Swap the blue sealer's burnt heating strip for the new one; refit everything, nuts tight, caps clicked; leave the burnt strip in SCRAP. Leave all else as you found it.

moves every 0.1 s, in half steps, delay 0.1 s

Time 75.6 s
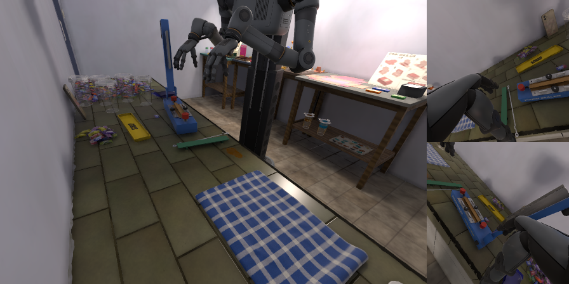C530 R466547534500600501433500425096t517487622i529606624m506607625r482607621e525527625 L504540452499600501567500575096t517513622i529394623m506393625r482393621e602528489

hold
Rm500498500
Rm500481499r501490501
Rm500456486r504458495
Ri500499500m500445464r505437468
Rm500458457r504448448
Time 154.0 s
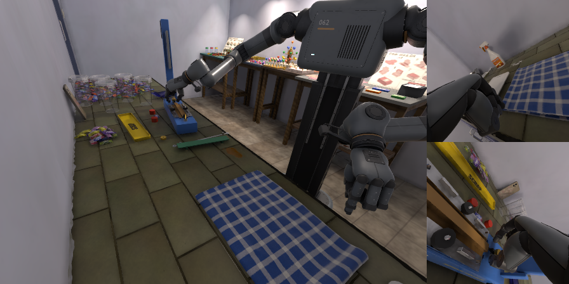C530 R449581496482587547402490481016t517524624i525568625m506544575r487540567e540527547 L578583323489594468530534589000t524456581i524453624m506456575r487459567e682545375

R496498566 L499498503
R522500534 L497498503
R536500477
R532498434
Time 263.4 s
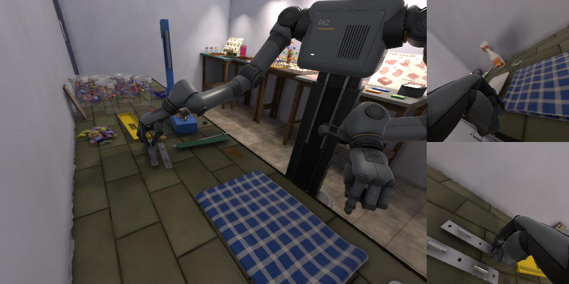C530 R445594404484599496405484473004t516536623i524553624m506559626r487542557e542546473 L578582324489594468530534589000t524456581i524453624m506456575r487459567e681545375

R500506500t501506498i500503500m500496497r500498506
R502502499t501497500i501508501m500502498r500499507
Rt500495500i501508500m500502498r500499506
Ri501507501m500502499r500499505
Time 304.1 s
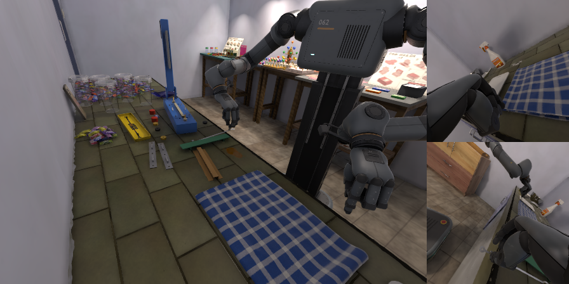C530 R522592449504600494552493415016t517531623i525563624m506563625r487540567e551539545 L578582324489594468530534589000t524456581i524453624m506456575r487459567e681545375

R503520501
R503522501
R503520501500498500500
R501514502
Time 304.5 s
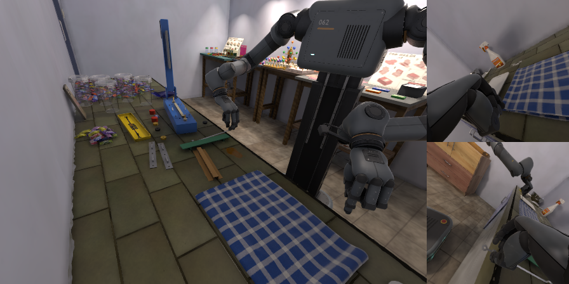C530 R522595449504600494552493415016t517531623i525563624m506563625r487540567e552540545 L578582324489594468530534589000t524456581i524453624m506456575r487459567e681545375

hold
R500500500
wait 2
R497498499
R496498500501502502500t500502500i500499500m500497500
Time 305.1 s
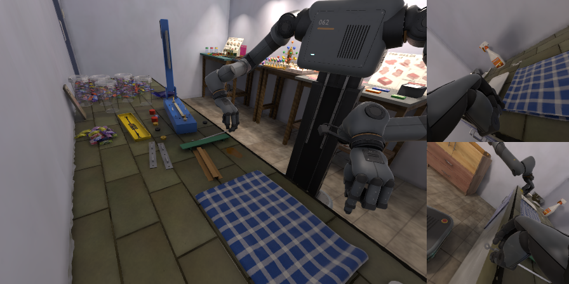C530 R522597449504600494552493415016t517531623i525563624m506563625r487540567e552540544 L578582324489594468530534589000t524456581i524453624m506456575r487459567e681545375

Rt500505500i500497500m500495500
Rm500495500
Rt500504500i500497500m500495500
R498500501t500504500i500497500m500495500
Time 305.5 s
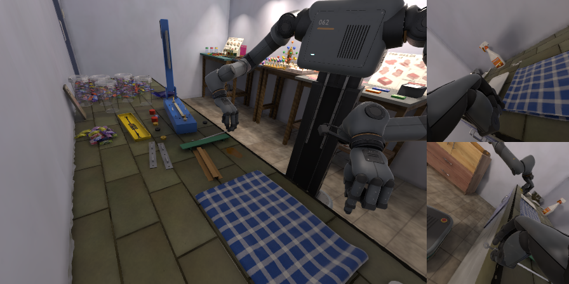C530 R522597449503600494552494415008t517535623i525561624m506558625r487540567e552540545 L578582324489594468530534589000t524456581i524453624m506456575r487459567e681545375

Rt500504500i500496500m500495500
Rt500504500i500496500m500495500
Rt500504500i500496500
Rt500499500
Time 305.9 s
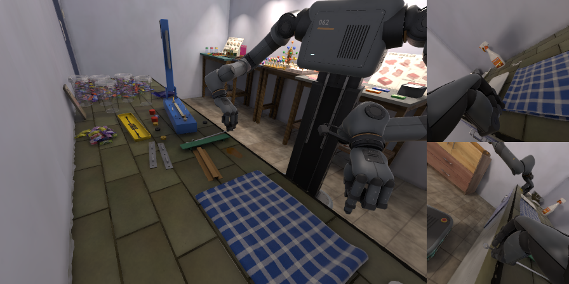C530 R521597449503600494552494415000t517538624i524557624m506553625r487540567e552540544 L578582324489594468530534589000t524456581i524453624m506456575r487459567e681545375

R500500500t501506498i500498499m500497498
Rt501512496i500496498m500495497r500500497
R498498501500504500500t502517494i500494498m500493496
R499494503500510500500i499493497r500500497
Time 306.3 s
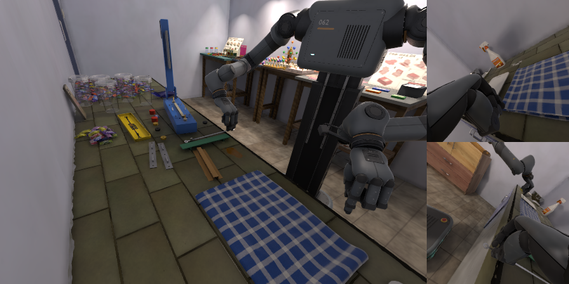C530 R521597449503600494552494415000t517540623i524557624m506551625r487541565e552540545 L578582324489594468530534589000t524456581i524453624m506456575r487459567e681545375

R499490503500512500500i499491497r500500497
R496488501500512500500m500493496r500500497
R493480499500508500500r500500497
R490474496500506500500
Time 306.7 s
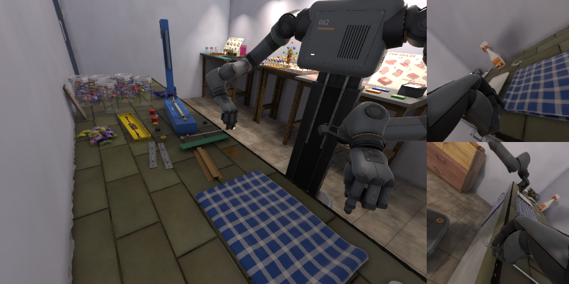C530 R521595450502600494544494411000t517541623i524557625m506551624r487541561e553540546 L578582324489594468530534589000t524456581i524453624m506456575r487459567e681545375

R489474494500504500500r500501497
R491478495500504500500
R494486496
R497496499r500501498
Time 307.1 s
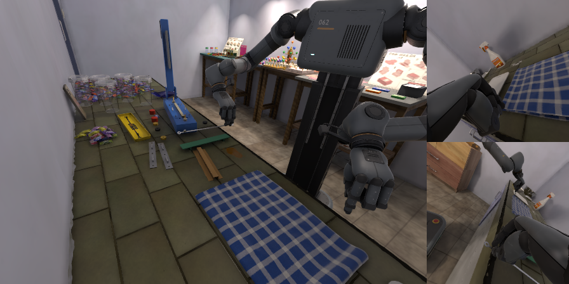C530 R519590449502600494542494409000t517541623i524557625m506551624r487541558e552539546 L578582324489594468530534589000t524456581i524453624m506456575r487459567e681545375

hold
hold
hold
R500484500
R498466501500502500500
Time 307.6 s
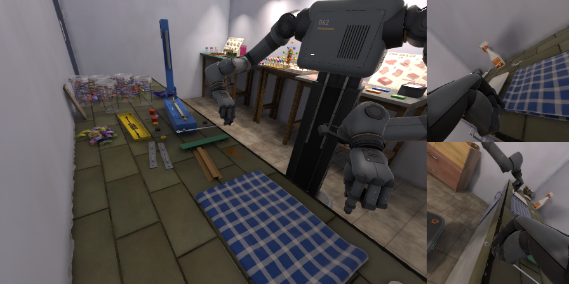C530 R518589448502600494541494409000t517541623i524557625m506551624r486542556e552539546 L578582324489594468530534589000t524456581i524453624m506456575r487459567e681545375

R490446502498510501500e503496507
R479436502494522502500
R458446502491542504500
R441464502490560506500
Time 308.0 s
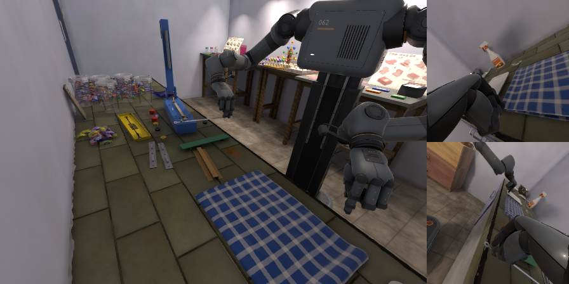C530 R515578448500600491530492405000t517541623i524557625m506551624r486542556e554538549 L578582324489594468530534589000t524456581i524453624m506456575r487459567e681545375

R429484500488572507500
R425496500486576508500
R425504502486576508500e557554471
R427504501487574510500e559566448
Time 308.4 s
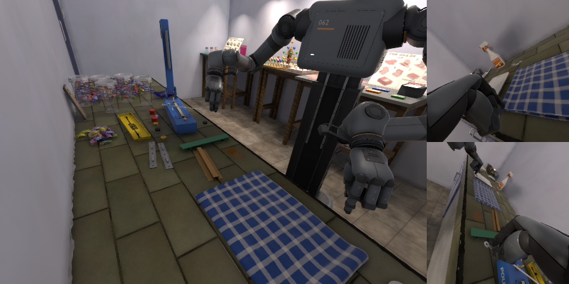C530 R499574449489598485479483404000t517541623i524557625m506551624r486542556e564545547 L578582324489594468530534589000t524456581i524453624m506456575r487459567e681545375

R428504498487574510500e557570426
R426504497487576510500
R425504495488576509500
R429504496488572509500
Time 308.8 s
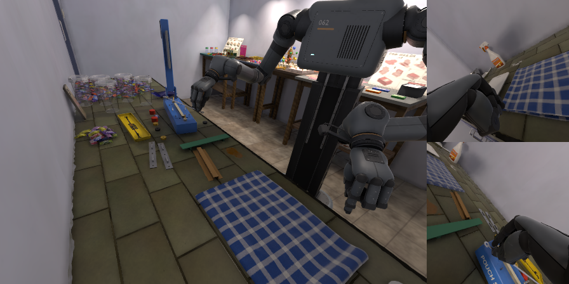C530 R483575449475596485434472431000t517541623i524557625m506551624r486542556e575559528 L578582324489594468530534589000t524456581i524453624m506456575r487459567e681545375

R446504494492558507500e518530409
R464504495493542505500e499512449
R480502497497522503500t501513495i499490496m500494497r500501500e496504478
Re497502493
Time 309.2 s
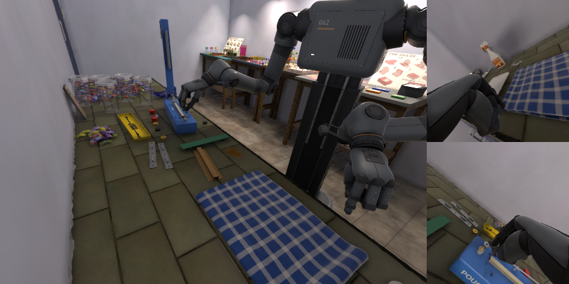C530 R472575448466594490414465462000t517541623i524557625m506551624r486542556e576563515 L578582324489594468530534589000t524456581i524453624m506456575r487459567e681545375

hold
R502500499501500502500t502510497i499491497m500495498
Rt501508497i499492497m500496498
R500500500
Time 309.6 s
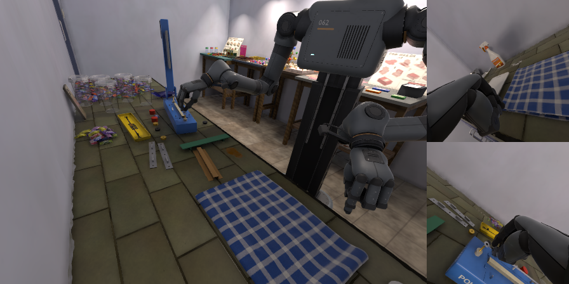C530 R472575448465593491414465463000t517541623i524557625m506551625r486543556e576564515 L578582324489594468530534589000t524456581i524453624m506456575r487459567e681545375

hold
Ri499493497
R500500500
R500504500
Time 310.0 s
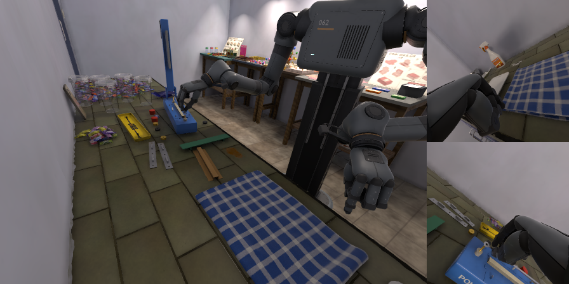C530 R472575448465593491414464463000t517540623i524556624m506551625r486543556e576564515 L578582324489594468530534589000t524456581i524453624m506456575r487459567e681545375

R501508497502502499500
R501510497
R501508497503500501500
R500508500
